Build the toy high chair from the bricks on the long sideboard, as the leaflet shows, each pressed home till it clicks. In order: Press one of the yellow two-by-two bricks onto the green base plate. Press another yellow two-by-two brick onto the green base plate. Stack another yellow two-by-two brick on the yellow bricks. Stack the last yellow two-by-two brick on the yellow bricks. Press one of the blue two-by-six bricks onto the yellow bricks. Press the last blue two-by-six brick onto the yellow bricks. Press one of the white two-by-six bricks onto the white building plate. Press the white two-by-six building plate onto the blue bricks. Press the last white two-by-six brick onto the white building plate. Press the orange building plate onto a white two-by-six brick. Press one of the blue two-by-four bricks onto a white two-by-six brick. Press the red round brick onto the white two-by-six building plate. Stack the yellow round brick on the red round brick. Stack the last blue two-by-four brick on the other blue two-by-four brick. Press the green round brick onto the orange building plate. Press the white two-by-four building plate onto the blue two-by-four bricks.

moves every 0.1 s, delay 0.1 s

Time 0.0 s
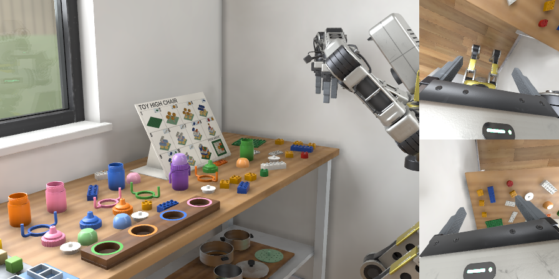C513 R619570760500600500457500410110e631547696 L607566671500600500543500590110e598528601

hold
R500498500 L500498500
R500492500e500492500 L500492500e500492500
R500484500e500483500 L500484500e500483500
R500477500e500478500 L500477500e500478500
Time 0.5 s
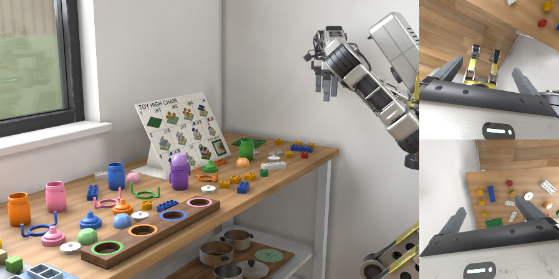C513 R619567760500600500457500410110e631546696 L607563671500600500543500590110e598526601

R500474500e501476501 L500473500e501477501
R500475500e501477501 L500475500e501478501
R500479500e500479500 L501479500e500479500
R500479500e500479500 L500479500e500479500
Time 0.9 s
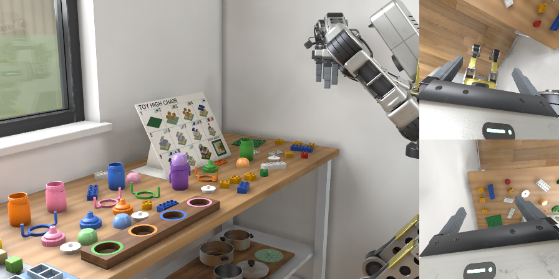C513 R619557760500600500457500410110e631536697 L607552671500600500543500590110e598517601

R500479500e500479500 L500479500e500479500
R500479500e500480500 L500480500e500479500
R500481500e499480500 L500482500e500480500
R500487500e498483498 L500486500e498481499
